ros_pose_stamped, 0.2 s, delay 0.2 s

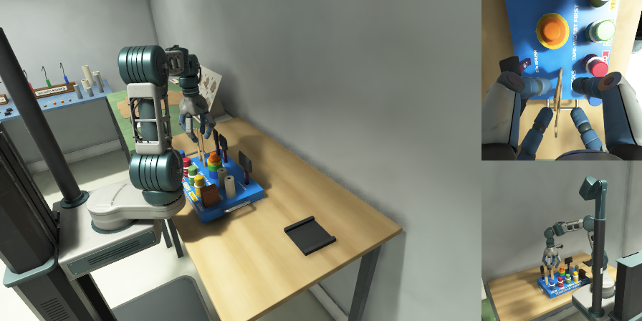R 411 192 188, 0 0 -100, -71 70 0, 46, tips 0 -32 157, 33 0 158, 0 33 157, -32 0 158. Base. Camera 132 -776 676, 35 77 -53, 88 -46 -8
pose: {position: {x: 0.4111, y: 0.1919, z: 0.1879}, orientation: {x: 0.388, y: -0.922, z: 0.002, w: 0.001}}
gripper: {position: 0.0457}
thumb: {thumb_x: 0.0000, thumb_y: -0.0321, thumb_z: 0.1572}
index: {index_x: 0.0327, index_y: 0.0000, index_z: 0.1578}
middle: {middle_x: 0.0000, middle_y: 0.0326, middle_z: 0.1575}
ring: {ring_x: -0.0322, ring_y: 0.0000, ring_z: 0.1576}
base: {forward: 0.0000, left: 0.0000, turn_left: 0.000}

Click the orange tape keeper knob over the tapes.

pose: {position: {x: 0.4114, y: 0.2016, z: 0.2081}, orientation: {x: 0.388, y: -0.922, z: 0.002, w: 0.001}}
gripper: {position: 0.0456}
thumb: {thumb_x: 0.0000, thumb_y: -0.0322, thumb_z: 0.1571}
index: {index_x: 0.0329, index_y: 0.0000, index_z: 0.1578}
middle: {middle_x: 0.0000, middle_y: 0.0327, middle_z: 0.1574}
ring: {ring_x: -0.0323, ring_y: 0.0000, ring_z: 0.1575}
